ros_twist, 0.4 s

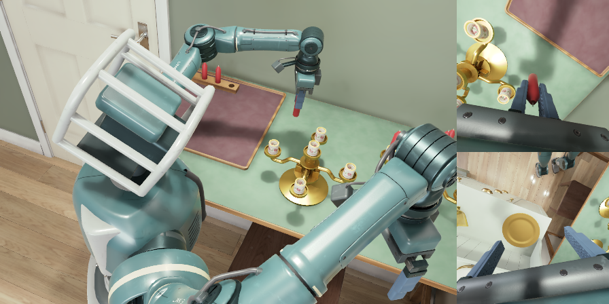R 372 -305 473, 0 0 -100, 0 100 0, 110. L 513 375 198, -1 1 -100, 27 96 1, 19. Base. Camera 58 -603 1040, 17 68 -71, 98 -20 4

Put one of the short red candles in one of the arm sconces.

right_twist: {linear: {x: 0.000, y: 0.000, z: 0.000}, angular: {x: 0.00, y: 0.00, z: 0.00}}
right_gripper: {position: 0.110}
left_twist: {linear: {x: 0.082, y: -0.217, z: 0.058}, angular: {x: 0.01, y: 0.00, z: 0.00}}
left_gripper: {position: 0.014}
cmd_vel: {linear: {x: 0.000, y: 0.000}, angular: {z: 0.000}}
